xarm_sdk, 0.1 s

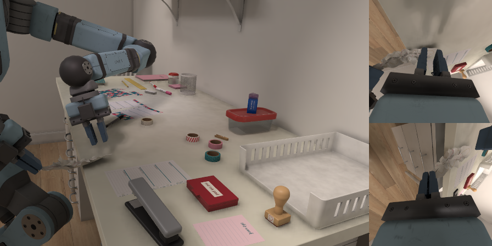R 396 -26 21, 42 52 -74, 46 58 67, 2. L 471 114 52, 34 -1 -94, 81 50 29, 17. Camera 905 -485 341, -31 90 -32, 94 34 6
right.set_servo_cartesian([396.0, -25.8, 20.8, 137.8, 0.1, 141.1])
right.set_gripper_position(14)
left.set_servo_cartesian([471.0, 113.8, 51.7, 162.6, 10.2, 118.6])
left.set_gripper_position(155)

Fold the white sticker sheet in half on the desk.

right.set_servo_cartesian([396.0, -25.6, 20.6, 137.8, 0.1, 141.1])
right.set_gripper_position(0)
left.set_servo_cartesian([460.3, 112.1, 53.2, 156.9, 10.9, 111.1])
left.set_gripper_position(201)
